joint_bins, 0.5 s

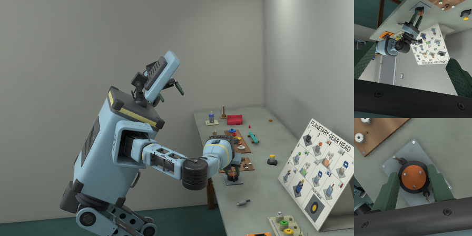R joints 106 62 -77 119 -98 64 2, 511 -213 840, 28 39 -88, 81 -59 0, 44. L joints 117 58 -26 136 119 -81 13, 325 152 1154, 29 -73 -62, 95 29 11, 110. Torso joints 327. Base. Camera -54 -1865 1645, 18 94 -29, 97 -22 -8

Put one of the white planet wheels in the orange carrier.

143 116 133 124 138 155 139 101 128 128 128 128 128 128 128 255 128 128 128 128
